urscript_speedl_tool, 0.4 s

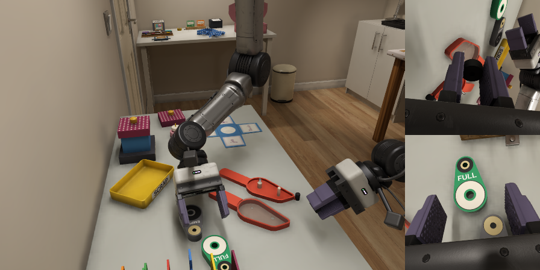R -9 446 454, 22 58 -78, -96 0 -27, 73. L 227 434 463, -82 57 -8, -58 -82 1, 22. Base. Camera 519, -2 49 87, 100 3 0

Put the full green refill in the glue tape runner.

speedl(in_tool([0.020, -0.018, 0.078, 0.09, 0.00, -0.06]), a=5) # right
rq_move(58) # right
speedl(in_tool([0.000, 0.000, 0.000, 0.00, 0.00, 0.00]), a=5) # left
rq_move(255) # left
set_base([0.000, 0.000, 0.000])
